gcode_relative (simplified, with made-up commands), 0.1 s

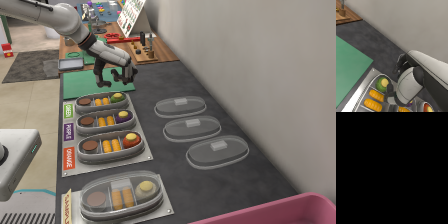R 490 237 78, 2 1 -100, 96 29 2, 22, tips 24 36 155, 24 97 157, 9 61 105, -14 57 94, -31 56 83. Base. Camera 666 -704 563, 1 84 -54, 100 -1 1

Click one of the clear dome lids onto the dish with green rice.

G91 G1 X0.0 Y0.0 Z0.0 A0.0 B0.0 C0.0 S21.6
M100 (little) 0.8 -0.7 1.1
